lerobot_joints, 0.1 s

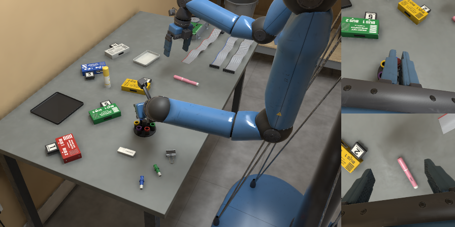R joints 1 22 83 4 -96 -158, 601 -209 134, 15 6 -99, -37 -92 -11, 94. L joints 10 -6 96 46 -60 117, 534 158 102, 62 -52 -59, -64 -77 0, 11. Torso joints 686. Base. Camera -8 948 873, 37 -67 -64, -87 -49 1
{"right_j1.pos": 0.7, "right_j2.pos": 22.2, "right_j3.pos": 82.8, "right_j4.pos": 3.5, "right_j5.pos": -96.4, "right_j6.pos": -158.0, "right_grip.pos": 100, "left_j1.pos": 10.5, "left_j2.pos": -5.5, "left_j3.pos": 96.5, "left_j4.pos": 46.2, "left_j5.pos": -59.5, "left_j6.pos": 116.6, "left_grip.pos": 11, "t1.pos": 686.2, "forward.pos": 0.0, "left.pos": 0.0, "turn_left.pos": 0.0}

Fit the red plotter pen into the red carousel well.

{"right_j1.pos": 0.7, "right_j2.pos": 22.2, "right_j3.pos": 82.7, "right_j4.pos": 3.5, "right_j5.pos": -96.4, "right_j6.pos": -158.0, "right_grip.pos": 100, "left_j1.pos": 14.3, "left_j2.pos": -8.0, "left_j3.pos": 97.9, "left_j4.pos": 48.1, "left_j5.pos": -61.6, "left_j6.pos": 112.7, "left_grip.pos": 0, "t1.pos": 686.2, "forward.pos": -0.1, "left.pos": 0.1, "turn_left.pos": 0.0}
